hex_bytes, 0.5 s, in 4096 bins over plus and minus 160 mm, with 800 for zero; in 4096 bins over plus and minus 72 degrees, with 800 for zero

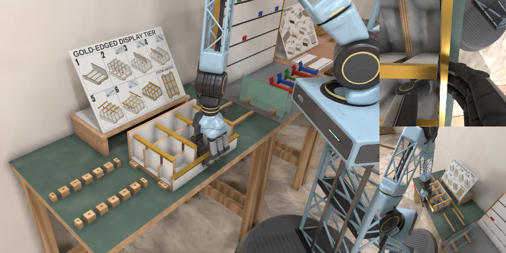R 82 719 920, 1 100 0, 72 -1 -70, 5, tips 0 -15 174, 30 14 177, 0 14 177, -30 15 177. Base. Camera 768, 2 55 84, 100 -3 0

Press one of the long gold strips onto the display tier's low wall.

7FF80479C800800800F018006ED8798008A283A8008A183A80089D83B802800802
